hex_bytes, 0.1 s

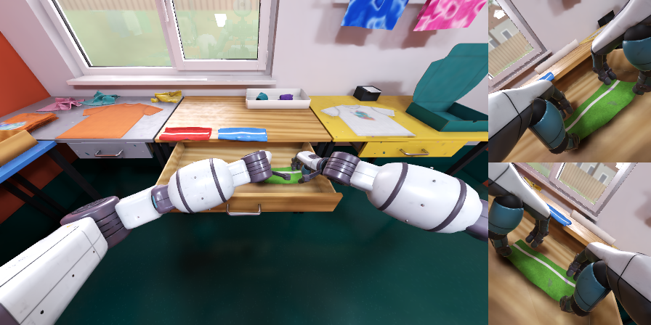R 243 527 512, -4 97 24, -16 -24 96, 47, tips 21 24 153, 30 91 155, 6 92 155. L 86 529 519, 4 97 24, -17 24 -96, 46, tips 21 -25 153, 30 -91 155, 6 -91 155. Base. Head 0 42. Camera 1220, 0 67 74, 100 0 0

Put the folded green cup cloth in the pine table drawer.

8078127B08508008009B48008008008008008008008008008057F37B27AC8028009D8800800800800800800800800800800800800800800
